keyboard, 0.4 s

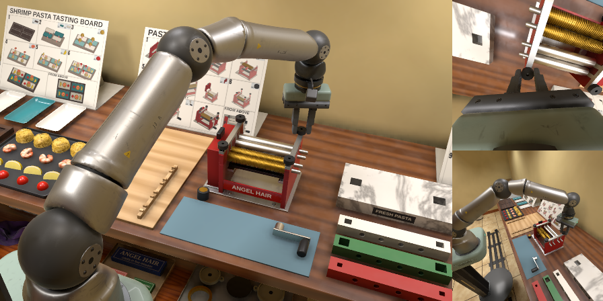R 207 617 955, 0 100 0, -100 0 -1, 26. Base. Camera 777, 1 59 81, 100 -2 0

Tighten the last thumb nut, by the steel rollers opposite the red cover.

> e13 z10
